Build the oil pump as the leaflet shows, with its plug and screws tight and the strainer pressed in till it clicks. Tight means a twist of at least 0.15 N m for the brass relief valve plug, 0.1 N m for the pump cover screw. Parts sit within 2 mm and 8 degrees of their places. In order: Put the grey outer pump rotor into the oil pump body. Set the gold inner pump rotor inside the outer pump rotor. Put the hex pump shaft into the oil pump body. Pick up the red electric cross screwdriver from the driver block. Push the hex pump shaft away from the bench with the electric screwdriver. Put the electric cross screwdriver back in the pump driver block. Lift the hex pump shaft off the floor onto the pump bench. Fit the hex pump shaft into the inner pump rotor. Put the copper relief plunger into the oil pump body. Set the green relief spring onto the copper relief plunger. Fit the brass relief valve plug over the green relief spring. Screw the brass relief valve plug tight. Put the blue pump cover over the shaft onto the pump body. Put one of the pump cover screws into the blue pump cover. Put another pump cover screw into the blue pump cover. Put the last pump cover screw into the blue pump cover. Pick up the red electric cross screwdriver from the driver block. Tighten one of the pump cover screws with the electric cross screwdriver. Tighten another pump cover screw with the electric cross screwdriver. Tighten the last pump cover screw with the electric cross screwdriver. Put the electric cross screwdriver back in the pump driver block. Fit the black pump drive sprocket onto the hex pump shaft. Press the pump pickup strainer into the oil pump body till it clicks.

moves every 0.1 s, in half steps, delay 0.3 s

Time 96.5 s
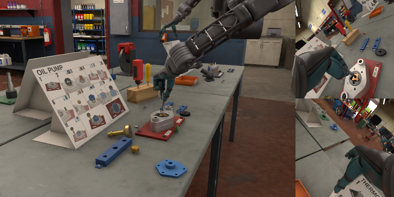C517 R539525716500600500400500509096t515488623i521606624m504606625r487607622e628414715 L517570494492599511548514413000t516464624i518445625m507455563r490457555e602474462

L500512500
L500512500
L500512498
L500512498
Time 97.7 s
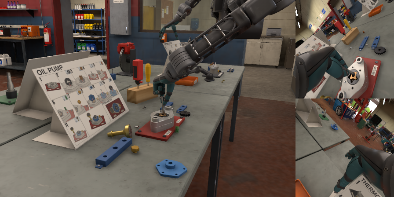C517 R539525716500600500400500509096t515488623i521606624m504606625r487607622e628414715 L517574494492599511548514413000t516464624i518445625m507455563r490457555e600476462

L502500500500486500500
L502502500500480500500
L502502500500480502500t501483494
L502502502500484500500
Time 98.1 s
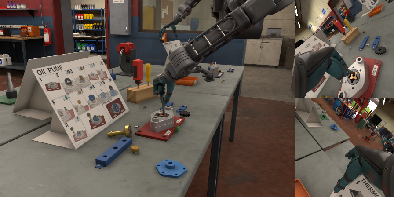C517 R538525716500600500400500509096t515488623i521606624m504606625r487607622e628414715 L516574494492599511549514414000t519464624i518445625m507455563r490457555e600476462

L502502502500488500500
L498502502
L498502500500500500500
L498502500500508500500
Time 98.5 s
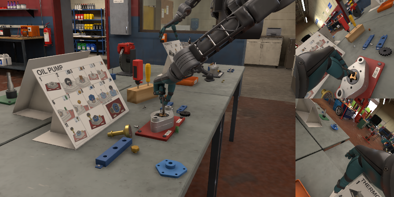C517 R539525716500600500400500509096t515488623i521606624m504606625r487607622e627414715 L517574494490599510560514421000t518464624i518445625m507455563r490457555e603474462

L498502498500514500500
L498502498500518500500
L500502498500522500500
L502500498500524500500
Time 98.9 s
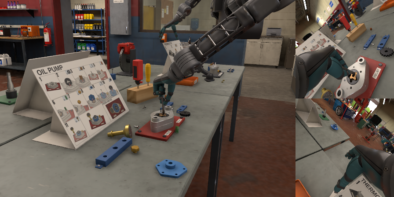C517 R538525716500600500400500509096t515488623i521606624m504606625r487607622e628414715 L517575494490599510560514421000t518464624i518445625m507455563r490457555e602474462

L502500500500526500500
L502502500500524500500
L500502502500522500500
L500500502500516500500
